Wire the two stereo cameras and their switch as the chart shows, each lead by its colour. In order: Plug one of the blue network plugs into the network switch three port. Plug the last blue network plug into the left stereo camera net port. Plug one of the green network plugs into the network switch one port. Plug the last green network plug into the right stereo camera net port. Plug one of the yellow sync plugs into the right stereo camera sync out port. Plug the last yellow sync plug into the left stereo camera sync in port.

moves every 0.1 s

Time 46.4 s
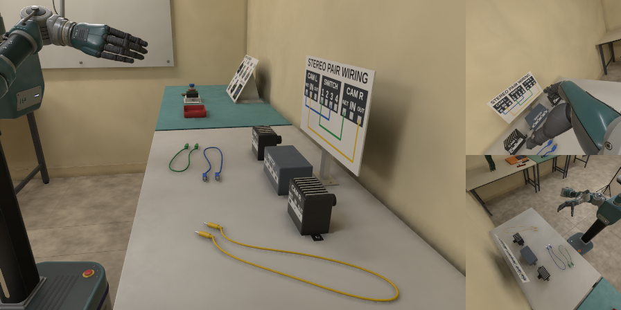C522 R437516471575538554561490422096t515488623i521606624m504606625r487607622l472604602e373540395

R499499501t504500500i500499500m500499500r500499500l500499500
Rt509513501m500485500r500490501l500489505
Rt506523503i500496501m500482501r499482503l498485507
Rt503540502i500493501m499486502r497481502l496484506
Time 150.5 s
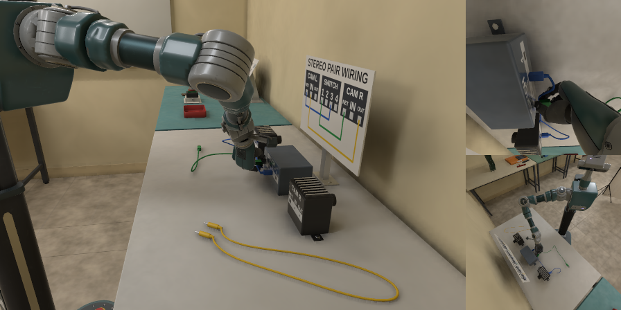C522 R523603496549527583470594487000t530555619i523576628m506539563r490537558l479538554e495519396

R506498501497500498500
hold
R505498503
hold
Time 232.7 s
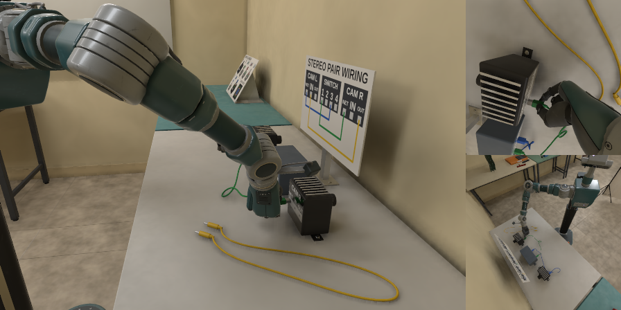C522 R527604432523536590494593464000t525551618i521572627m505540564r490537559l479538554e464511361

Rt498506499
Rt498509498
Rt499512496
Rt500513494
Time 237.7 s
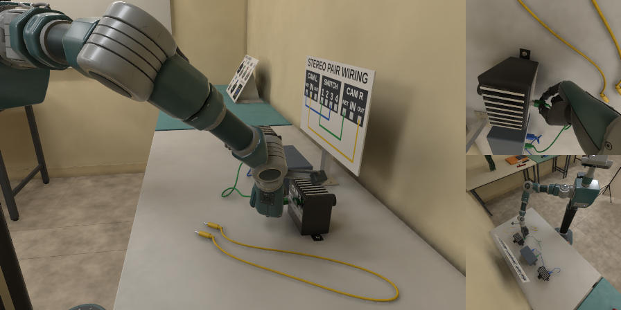C522 R530603433528532590482594472000t520555619i521575628m505540564r490537559l479538554e466511363

R501498502503501500500
R502498501504500499500
hold
hold
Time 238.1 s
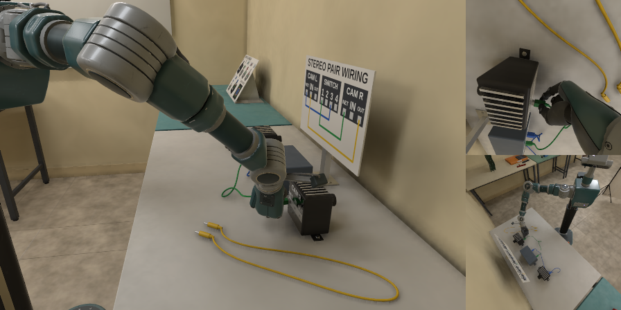C522 R530603433529529591482595476000t520555619i521575628m505540564r490537559l479538554e466511363

hold
hold
Rt503486506i500514500
Rt506478508i500518499
R501498502500500500500t508472508i500518499
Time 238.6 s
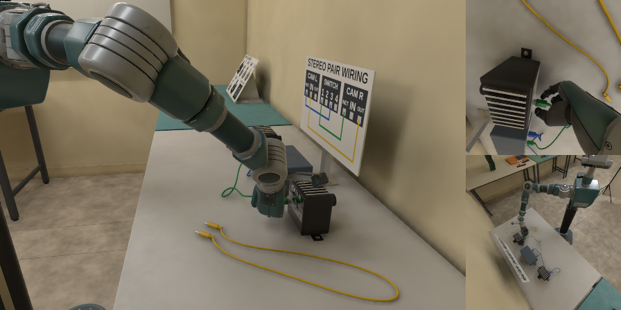C522 R531603433529528591483596476010t524539625i522589627m505540564r490537559l479538554e466511363

Rt501494501i500509498
Rt496509497i500500499
Rt493523491i500497500
R498499500t496512495i500495499
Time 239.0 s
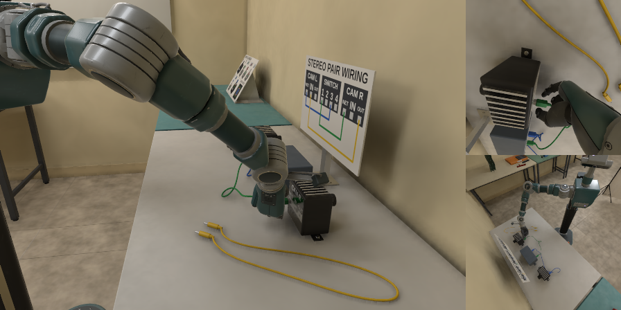C522 R531603433529528591482595476002t520548621i522592626m505540564r490537559l479538554e466511363

Rt499503499
hold
Rt501497502
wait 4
R497499501497500499500
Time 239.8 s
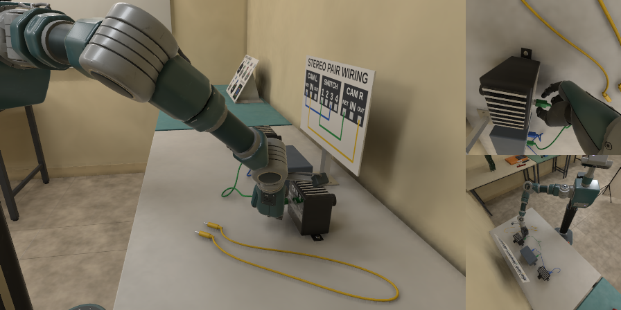C522 R530603433529529591482595476002t520547622i521588625m505540564r490537559l479538554e466511363

R495499501493500499500
R494498502489500498500
R494498502486500497500
R494498503484500496500
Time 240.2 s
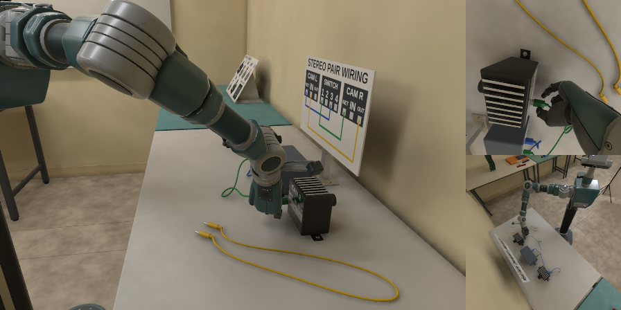C522 R529603433529541586485591462002t520547622i521588625m505540564r490537559l479538554e466510363

R494498503483501496500
R495498504483501496500
R496499503482501497500
R496499503482501497500
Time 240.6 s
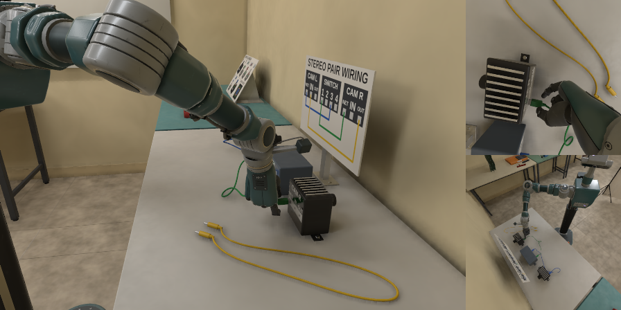C522 R527604434532559574489580440002t520547622i522588625m505540564r490537559l479538554e467509364

R495500504483501496500
R495500504483501496500
R495500504483500496500
R495500504484500496500
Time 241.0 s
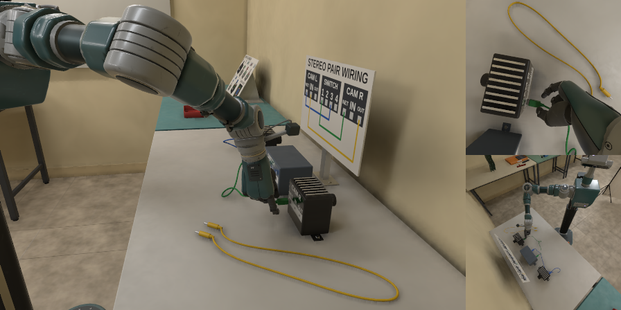C522 R526604435536574557493563422002t520547622i522588625m505540564r490537559l479538554e472511369

R495500504485501497500
R496500503488501498500
R498499502492500498500
R498500500496500499500
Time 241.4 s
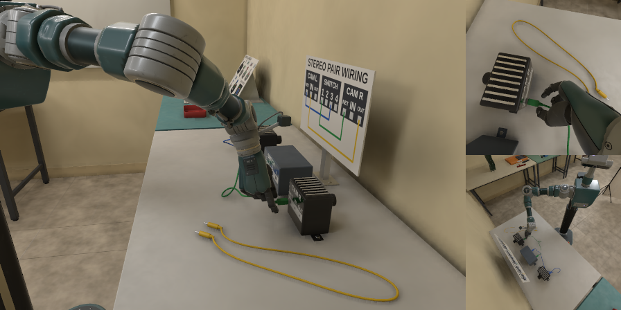C522 R525605435540581543495549413002t520547622i522588625m505540564r490537559l479538554e475513375

R497500500
hold
R498500501
hold
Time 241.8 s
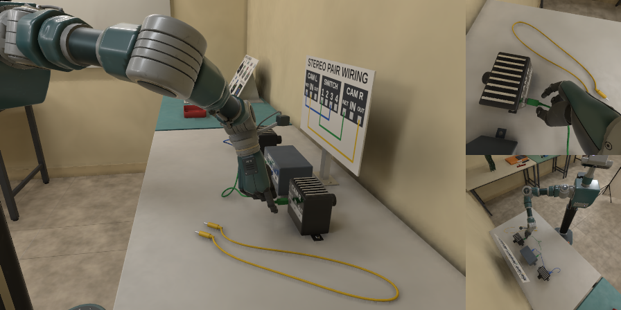C522 R525605435540582542495548412002t520547622i522588625m505540564r490537559l479538554e476513375

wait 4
R499499499
hold
R498499499
hold
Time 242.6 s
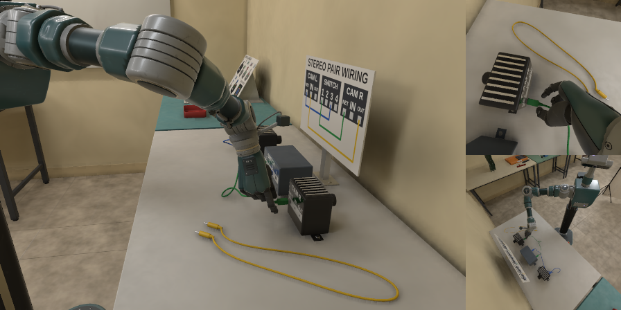C522 R525605435540582542495548412002t520547622i522588625m505540564r490537559l479538554e476513375

hold
Rt502509495i500493500
Ri500485500
Ri500486500
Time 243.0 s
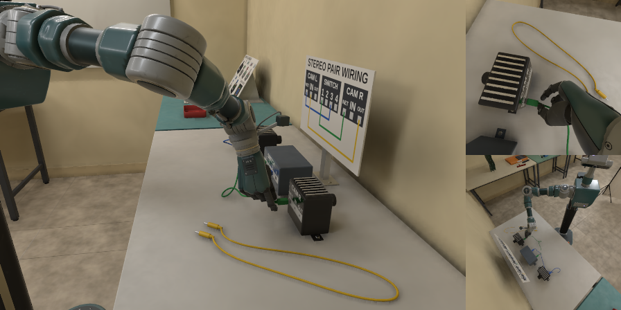C522 R525605435540582542495548412000t522554618i522578625m505540564r490537559l479538554e476513375

Ri499490500
Rt500502499
Rt500503498i499495500
Rt501505498i500494500
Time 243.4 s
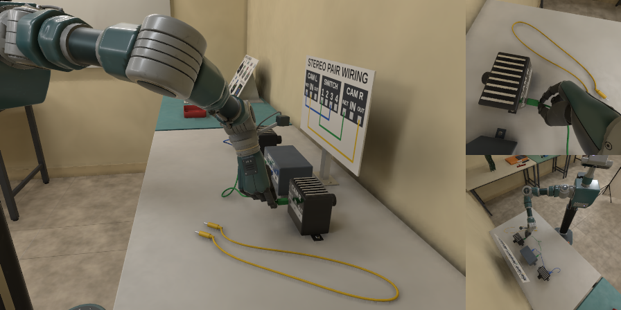C522 R525605435540582542495548412000t522554618i521573626m505540564r490537559l479538554e476513375

Rt501506497i500493499
Rt501508496i501492498
Rt501509495
Rt501508494
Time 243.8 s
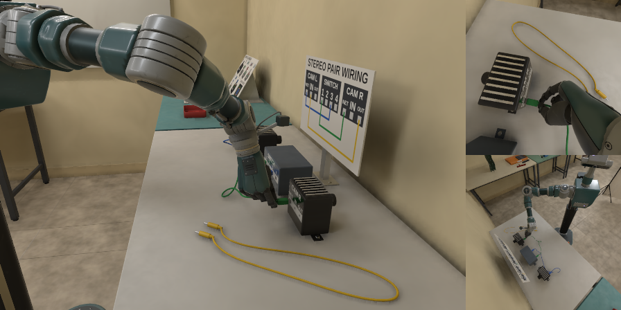C522 R525605435540582542495548412000t522556618i522571625m505540564r490537559l479538554e476513375

hold
hold
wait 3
R500499500
R502499500
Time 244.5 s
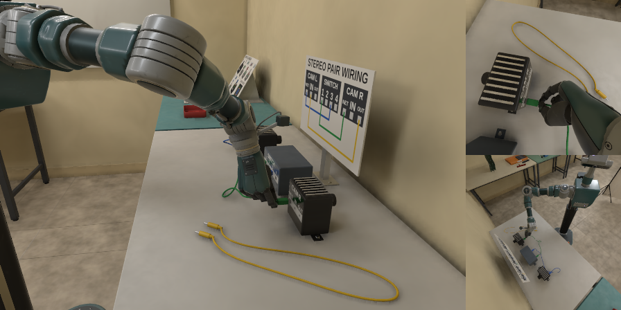C522 R525605435540582542495548412000t523558616i522571625m505540564r490537559l479538554e476513375

R504499500
R506499501
R507499501t501496503i499500500
R509499502t502494504i499499500
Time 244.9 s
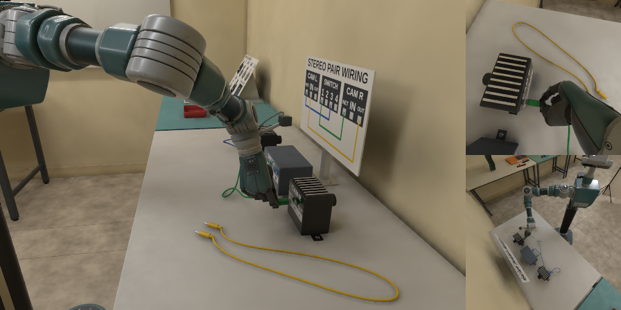C522 R526605435539582542494547412000t520559615i521572625m505540564r490537559l479538554e476513376

R510499502t505495503i499498500
R509499503t510495503i501497500
Rt512495503i502495500
R508500503t513495503i504494500
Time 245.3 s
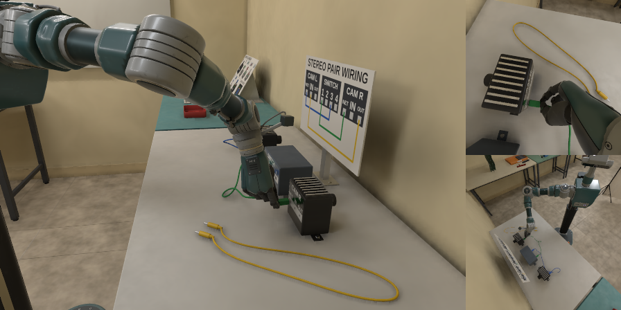C522 R527605435539582541494547412000t519559615i520572626m505540564r490537559l479538554e476514376

hold
R509500503
Rt502496502i498500499
R504500502t503495502i496500498
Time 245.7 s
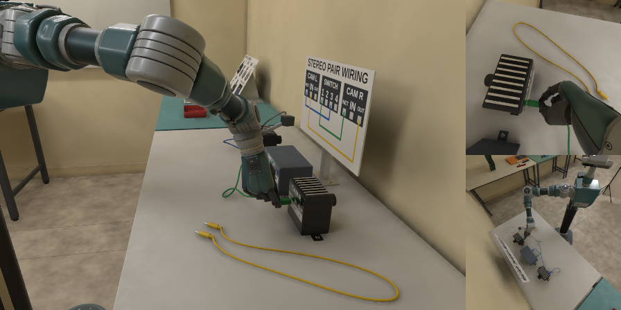C522 R527605435539582541494547412000t521558616i522571626m505540564r490537559l479538554e476514377

R501500502t504493503i495501498
R499500502t508490504i497499498
R499500502t510489504i500498499
R499500502t512488505i503499501
